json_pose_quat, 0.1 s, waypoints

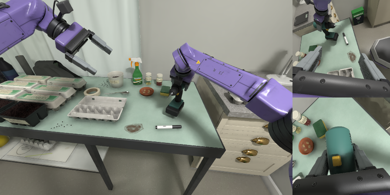R 685 -105 191, 53 -12 -84, -45 -88 -16, 59. L 529 214 358, 9 -75 -65, -86 27 -43, 94. Camera 139 10 491, 81 9 -58, 11 -99 0
{"right": {"position": [0.685, -0.105, 0.191], "rotation": [0.010, -0.927, 0.244, -0.285], "gripper": 0.059}, "left": {"position": [0.529, 0.214, 0.358], "rotation": [0.173, 0.471, -0.777, 0.379], "gripper": 0.094}}

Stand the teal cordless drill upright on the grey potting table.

{"right": {"position": [0.670, -0.028, 0.191], "rotation": [0.035, -0.945, 0.160, -0.283], "gripper": 0.049}, "left": {"position": [0.528, 0.214, 0.359], "rotation": [0.172, 0.471, -0.778, 0.379]}}
